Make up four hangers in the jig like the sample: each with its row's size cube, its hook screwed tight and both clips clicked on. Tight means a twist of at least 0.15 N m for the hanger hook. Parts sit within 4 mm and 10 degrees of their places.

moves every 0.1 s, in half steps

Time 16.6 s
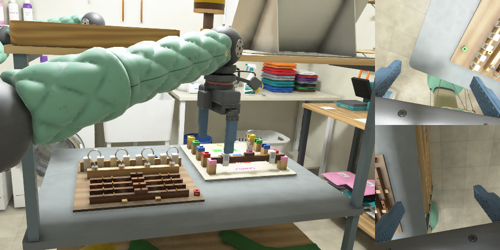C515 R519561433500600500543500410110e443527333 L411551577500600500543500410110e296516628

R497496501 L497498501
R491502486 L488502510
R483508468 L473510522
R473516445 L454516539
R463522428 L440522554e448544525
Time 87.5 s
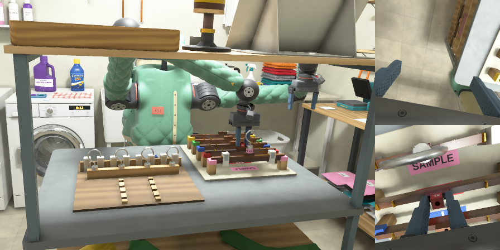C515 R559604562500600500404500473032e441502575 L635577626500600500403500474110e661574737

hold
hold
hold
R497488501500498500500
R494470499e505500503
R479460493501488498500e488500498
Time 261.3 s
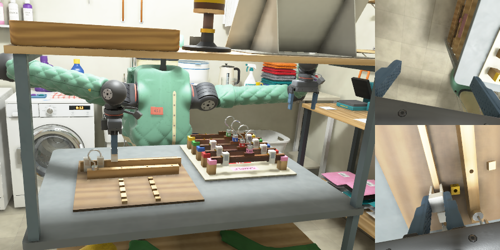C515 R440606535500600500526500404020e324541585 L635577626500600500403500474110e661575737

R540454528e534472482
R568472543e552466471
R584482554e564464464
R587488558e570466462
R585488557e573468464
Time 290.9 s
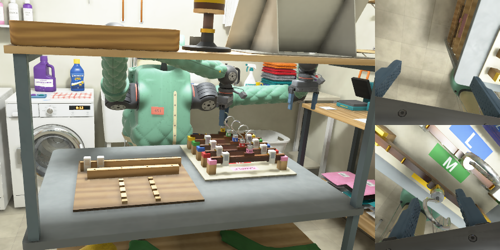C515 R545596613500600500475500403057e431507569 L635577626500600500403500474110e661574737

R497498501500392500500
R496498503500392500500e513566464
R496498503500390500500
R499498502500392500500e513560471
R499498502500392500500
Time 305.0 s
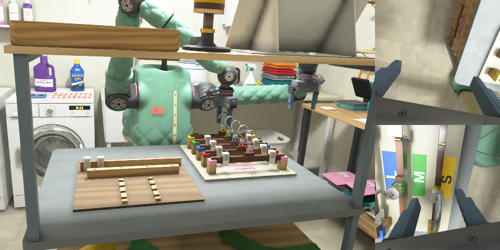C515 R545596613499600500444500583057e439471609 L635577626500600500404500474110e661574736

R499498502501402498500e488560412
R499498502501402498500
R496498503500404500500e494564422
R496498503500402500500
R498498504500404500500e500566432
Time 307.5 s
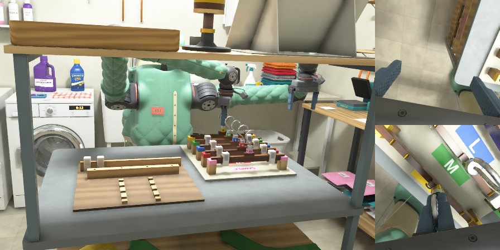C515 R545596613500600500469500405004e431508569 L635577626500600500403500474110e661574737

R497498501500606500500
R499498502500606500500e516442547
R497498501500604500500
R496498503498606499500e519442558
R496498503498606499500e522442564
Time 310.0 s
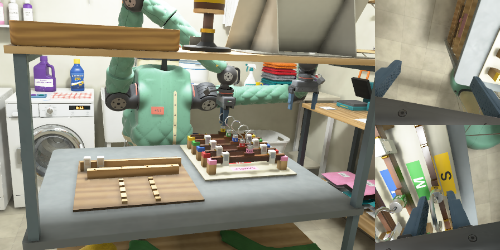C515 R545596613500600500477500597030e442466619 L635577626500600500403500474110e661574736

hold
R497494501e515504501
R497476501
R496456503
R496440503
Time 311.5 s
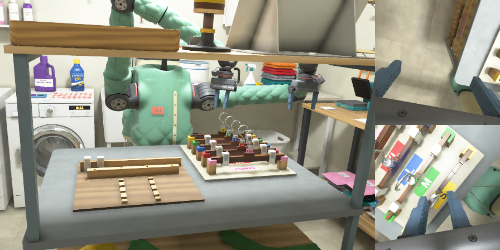C515 R539578610491596474406500534030e432468610 L635577626500600500403500474110e661574736

R488494493479428505500e488506489
R489494494478430502500e480506487
R491496495478428499500e471508482
R495496497479428498500e461512475
R494496499480428494500
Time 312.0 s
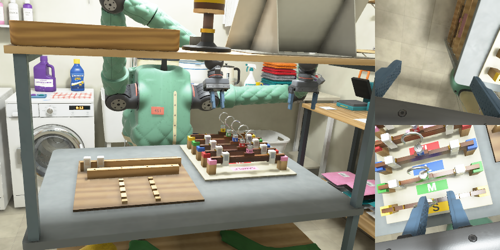C515 R538577609515588456406500467030e422469607 L635577626500600500403500474110e661574736

R496496500482430491500e445524459
R496498500483428489500
R495500504484428487500e434542442
R494504506486428484500
R495510509490428481500e426572422
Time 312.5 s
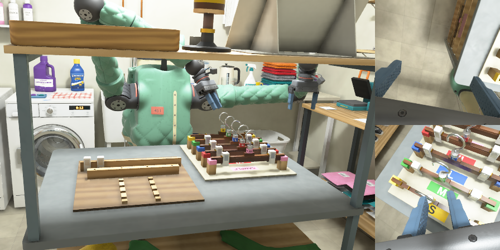C515 R537578609554578468449500414030e401479594 L635577626500600500403500474110e661574736

R494518508492428480500e428586419
R493530510492430480500e435598418
R493544512495432479500e447604420
R493558512500446484500e473592431
R494564508501466489500e496576444
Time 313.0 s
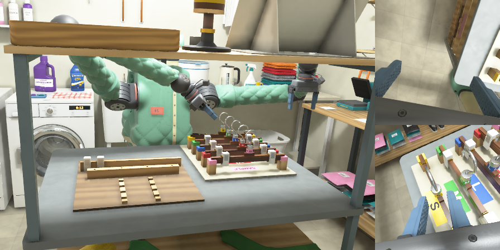C515 R536590611575566504505500400030e384503574 L635577625500600500404500474110e661574737

R496554507500482496500e510560456
R498538504e515544467
R505524503e523532474
R514520503e530526478
R520518504e538524480
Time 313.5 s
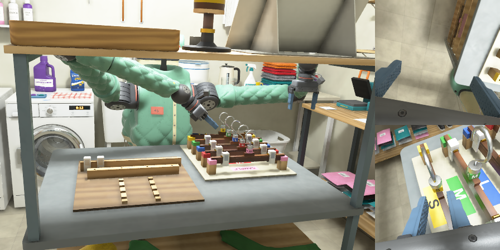C515 R538600612576565507510500400030e387515565 L635577626500600500403500474110e661574737

R523520503e541526479
R521516502e535524480
R516514504e531522485
R509508505e524514490
R505504503e518510492
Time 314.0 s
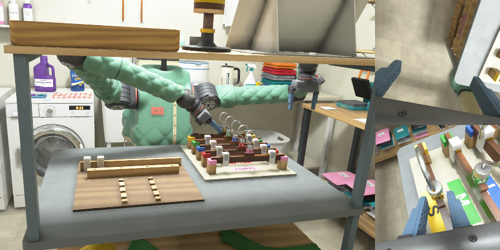C515 R543604612576565507510500400030e395521561 L635577625500600500403500474110e661574737

Re512506495
hold
hold
hold
R497498501501500498482
hold
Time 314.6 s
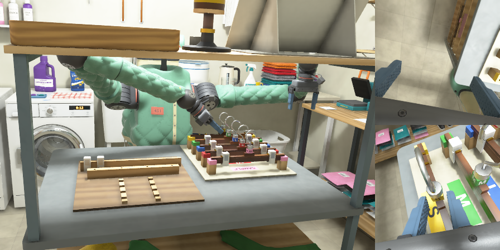C515 R544604612576565507510500400030e395522560 L635577626500600500403500474110e661574737

hold
R498496504
hold
hold
R498496504500500500493
R498498504500500500504
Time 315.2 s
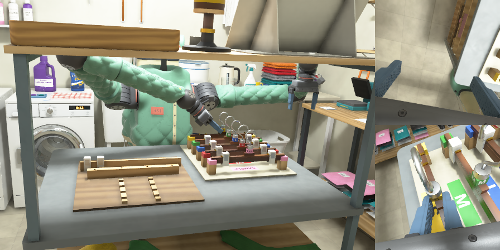C515 R543604612576565507510500400017e395522560 L635577626500600500403500474110e661574737

hold
hold
hold
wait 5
R498498504500490500500e510470515
R498498504500480500500e515440531
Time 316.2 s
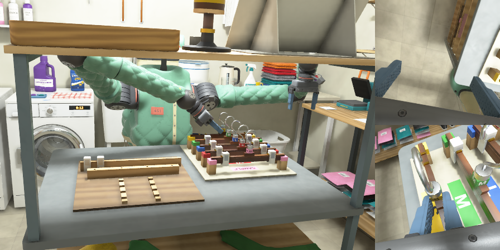C515 R543605612576565509512500401017e395520561 L635577625500600500403500474110e661574737

R498498504500476500500
R498498504500476500500e534408552
R497498501
R496498503
hold
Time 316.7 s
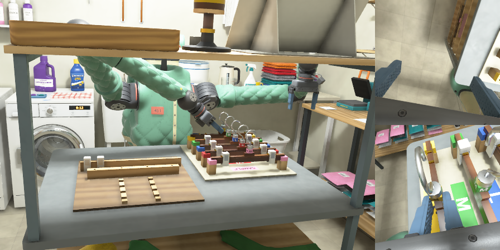C515 R544604612574565519525500403018e398506569 L635577626500600500404500474110e661574737

hold
hold
R499500506498496499512
hold
R498500504
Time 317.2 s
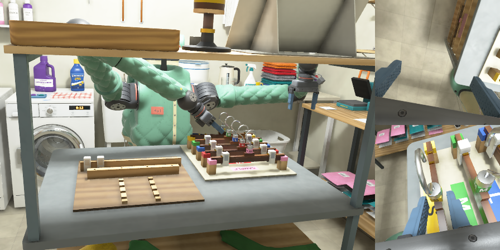C515 R544604612574565520526500403030e398506569 L635577626500600500403500474110e661574737

hold
hold
hold
hold
R492494502e509488509
R486488501e500484513
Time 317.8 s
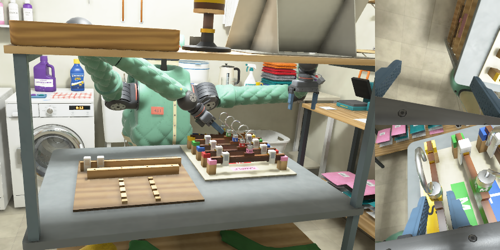C515 R543604612574565520527500404030e398504571 L635577625500600500403500474110e661574737

R478482499e484488509
R471476496e467502503
R469474495e459516496
R474478498e462530486
R483486498e474532481
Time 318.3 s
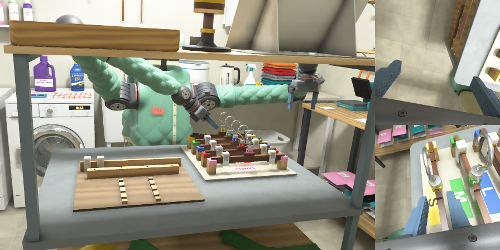C515 R537598610574565520527500404030e387504573 L635577626500600500403500474110e661574737

R493494501e492524485
Re502516488
R498498504e506514489
Re506512489
hold
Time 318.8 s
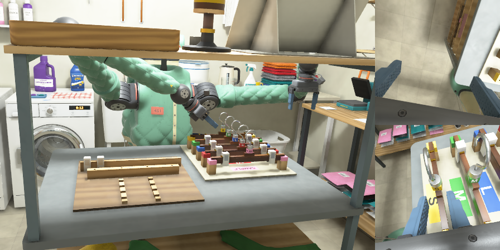C515 R536598610574565520527500404030e386505572 L635577626500600500404500474110e661574737

R497498501500500500503
R499484502
R501460503500500504500e489524487
R507446504495502522500
R517442507487502545500
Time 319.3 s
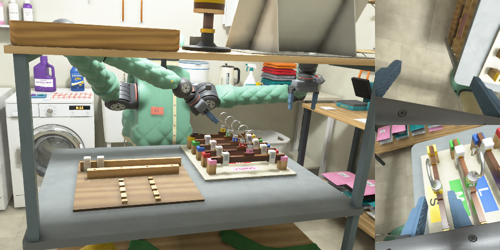C515 R537591610569570519526500403033e385506572 L635577625500600500404500474110e661574737

R526448511482500563500e611438525
R529458513479502573500e644420545
R526466511480502571500e652426554
R520470509483502566500e647442556
R511488506488502548500e618466542
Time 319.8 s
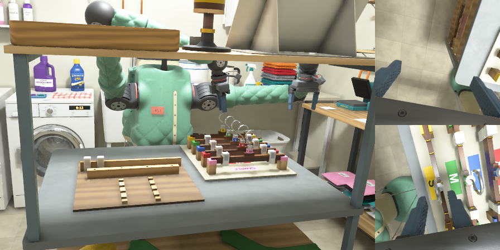C515 R544580612514599504525500403033e418487584 L635577626500600500403500474110e661574737

R505514503491502529500
R498534499495500513500
R497540501
R497542501e532516492
R499542502
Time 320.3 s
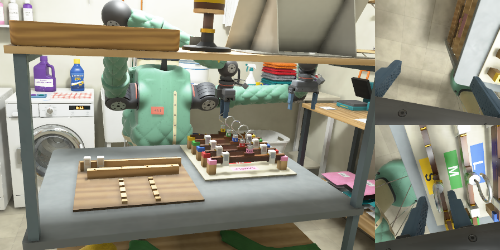C515 R545589612500600500524500403033e430487586 L635577625500600500403500474110e661574736

R498536504
R498530504
R497518501
hold
hold
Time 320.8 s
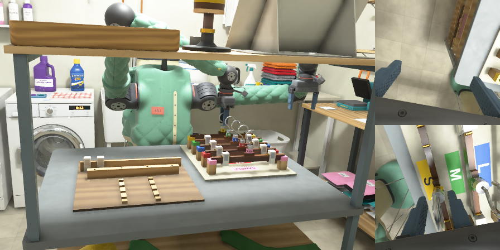C515 R545596613500600500524500403033e432489585 L635577626500600500404500474110e661574737

hold
R497498501500500500467
hold
hold
hold
